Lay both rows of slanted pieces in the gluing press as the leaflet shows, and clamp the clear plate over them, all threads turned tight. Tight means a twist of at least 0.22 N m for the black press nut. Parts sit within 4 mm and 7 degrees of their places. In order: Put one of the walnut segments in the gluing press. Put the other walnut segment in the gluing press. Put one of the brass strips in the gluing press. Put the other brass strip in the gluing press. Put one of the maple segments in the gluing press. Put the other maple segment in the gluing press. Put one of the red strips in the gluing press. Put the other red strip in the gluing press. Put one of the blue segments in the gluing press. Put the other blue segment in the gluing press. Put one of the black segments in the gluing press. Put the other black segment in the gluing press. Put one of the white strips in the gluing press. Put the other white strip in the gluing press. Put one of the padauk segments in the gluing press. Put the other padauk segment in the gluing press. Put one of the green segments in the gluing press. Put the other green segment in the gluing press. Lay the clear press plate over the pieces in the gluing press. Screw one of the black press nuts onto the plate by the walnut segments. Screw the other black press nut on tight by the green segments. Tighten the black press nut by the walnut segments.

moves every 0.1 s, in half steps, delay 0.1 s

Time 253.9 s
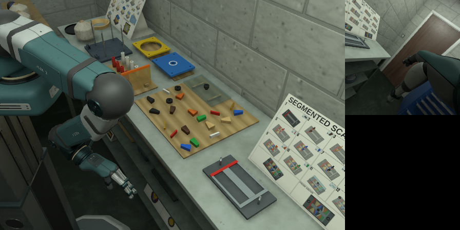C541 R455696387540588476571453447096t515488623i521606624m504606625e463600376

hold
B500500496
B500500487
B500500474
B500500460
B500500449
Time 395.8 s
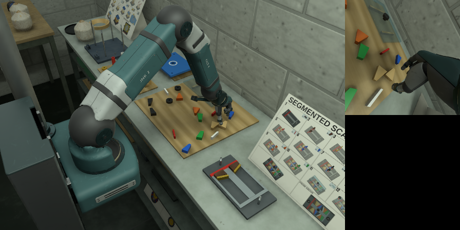C541 R550719494513599490556501583032t515514624i515579625m506543574e498589440

R502534513503500500500
R500512503
hold
hold
hold
hold
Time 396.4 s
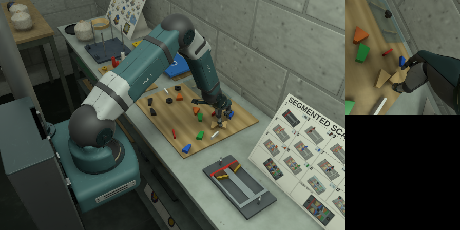C541 R551725497513599491556500583032t515514624i515579625m506543574e500596444

hold
R501508499500502500500
R504518498
R503522500500502500500
R500520500
R500510500500500500500
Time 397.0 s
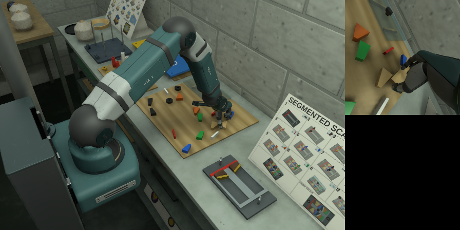C541 R551728497512599491557500582032t515514624i515579625m506543574e501599445

hold
hold
Rt500505500i500495500
hold
Rt500505500
Rt500504500i500496500
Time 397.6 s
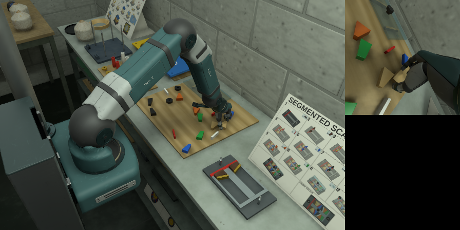C541 R551729497512599491557500582027t515517624i515576625m506543574e501600445

Rt500504500i500496500
Rt500502500i500498500
Rt500506499i500495499m500500497
Rt501507499i501494499
Rt501509499i501492499m500500497
Ri501492499m500500497
Rm500500497
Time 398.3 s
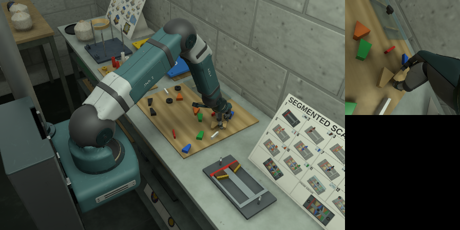C541 R551729497512599491557500582023t515521625i516573625m506543571e501600445

Rm500500497
Rm500500497
hold
R500496500m500500497
R500470500
R497442492m500500497
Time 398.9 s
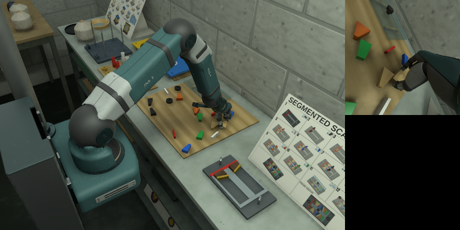C541 R551729497512599491557500582023t515521625i515573625m506544566e501600445

R484428467499502501500
R471430434496504502500
R463454403496506502500m500501499
R459480383495508503500
R466496373493512505500
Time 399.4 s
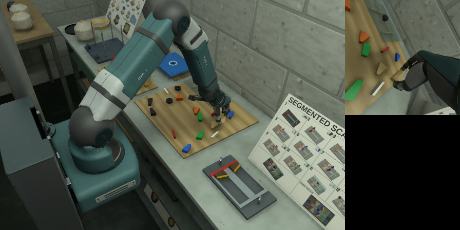C541 R546713484512599490559501581023t515521625i515573625m506544563e495583436

R474500370492514503500
R485502366492518503500
R495502364493522505500
R505502362493526505500
R514504365493526505500
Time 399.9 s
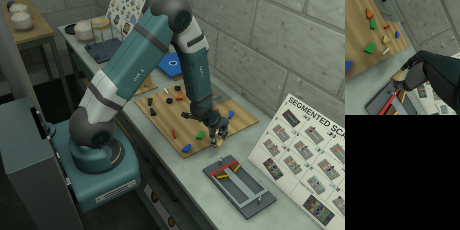C541 R539713450507598483570508571023t515521625i515573625m506544563e497574422

R520518373495528503500
R524534390496526502500
R517552427496516502500
R509560465
R504540487
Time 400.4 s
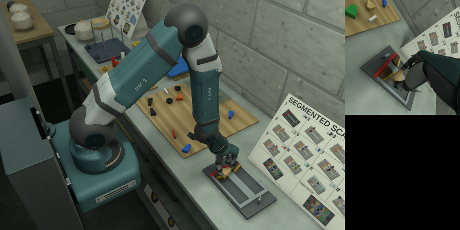C541 R543719422500598479583512554023t515521625i515573625m506544563e506577409

R502514491500502500500
hold
R500500497
hold
hold
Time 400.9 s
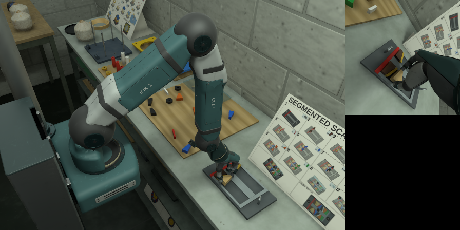C541 R543725420499598479584512553023t515521625i515573625m506544563e510582409

R500500500
hold
hold
R497508503
R496514504500498500500
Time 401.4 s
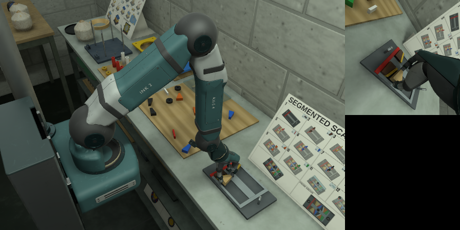C541 R543725420499598478584512553023t515521625i515573625m506544563e510582409

hold
R503502503501500499500
R500502500502500491500
R496504499504500487500
R494504500505500486500
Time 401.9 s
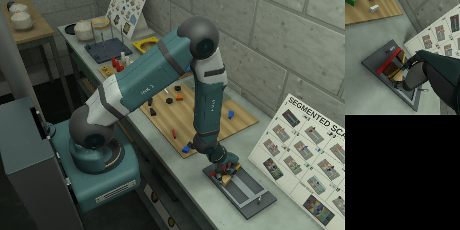C541 R543727420503598480584509554023t515521625i515573625m506544563e511584410

R494502500505500486500
R493502502504500490500
hold
R499500501
hold
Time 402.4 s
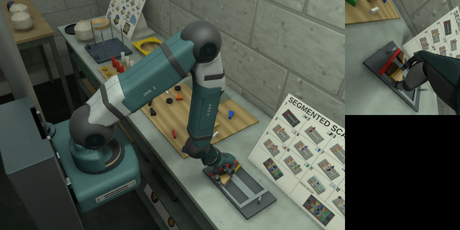C541 R542727421511598483584500554023t515521625i515573625m506545563e513587411

Rt500508498
hold
Rt500506499i501494499
Rt500502500i500498500
Rt500499500i500501500
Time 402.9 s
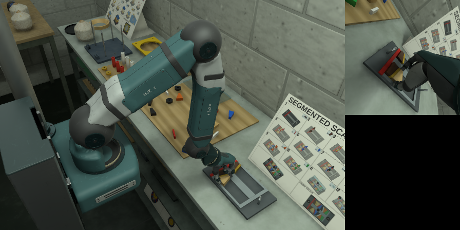C541 R542727421511598483584500554023t515521624i516573625m506544563e513587411

Rt500497500i500503500
Rt500495500i500505500
Rt500493500i500506500m500499505
Rt500496500i500503500m500498507
Rm500498508
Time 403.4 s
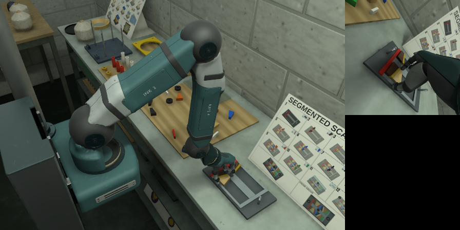C541 R542727421511598483584500554032t515515625i515579625m506544565e513587411

Rm500500506
Rm500501505
R499496501
R499472501
R496448507500498500500
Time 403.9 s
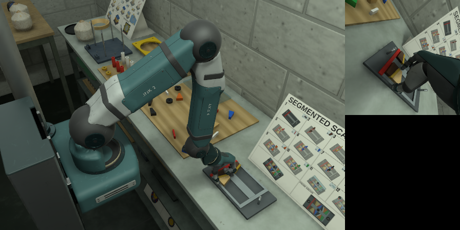C541 R542726421511598483584500554033t515514624i515580625m506543574e513587411

R484442536499490501500
R474450571499480501500
R470470599500472500500
R468488617501470501500
R473498623501470501500
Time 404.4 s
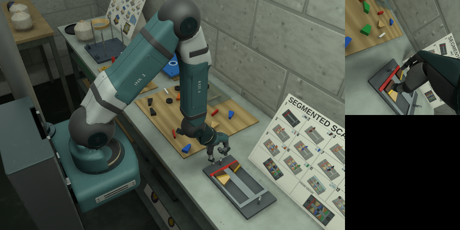C541 R536714437514598485574500567033t515514624i515580625m506543574e501575416

R482500626501472501500
R489500630501474501500
R497502632501476501500
R506502631501480501500
R513504627501484501500
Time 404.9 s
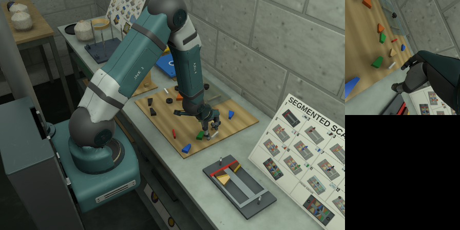C541 R534714470516598488556501583033t515514624i515580625m506543574e494577431

R521516615501488501500
R521532597503490500500
R515546564
R508552534
R502534513
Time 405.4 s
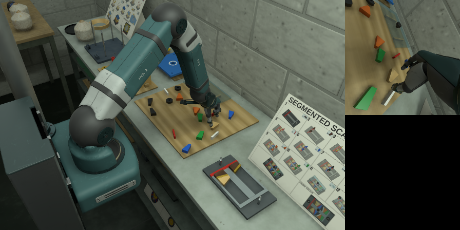C541 R539722494516598490548501588033t515514624i515580625m506543574e494589443

hold
hold
R499502499500500500500
R500502500
hold
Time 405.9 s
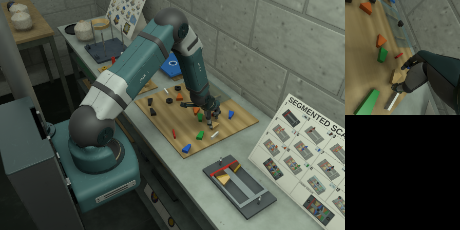C541 R539725495516598491548500588033t515514624i515580625m506543574e495593445

hold
hold
R501508499
R503516497
R504520498
R503518500
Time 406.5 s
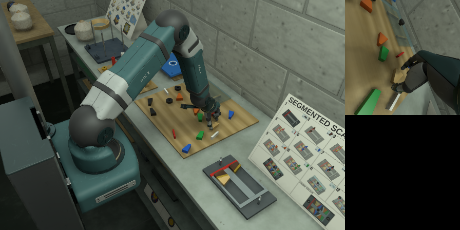C541 R540727495516598491548500588033t515514624i515580625m506543574e496594446

R499512499
hold
R500500500
hold
Rt500505500i500495500
hold
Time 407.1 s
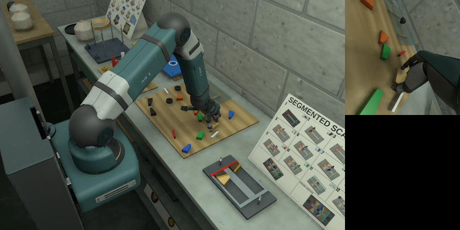C541 R540729495516598491548500588033t515514624i515579625m506543574e497596446

Rt500505500i500495500
Rt500504500i500495500
Rt500504500
Rt500501500i500499500
Rt500504499i500496499m500500499
Rt501507499i501492499m500500497
hold
Rt501508499i501492499m500500497
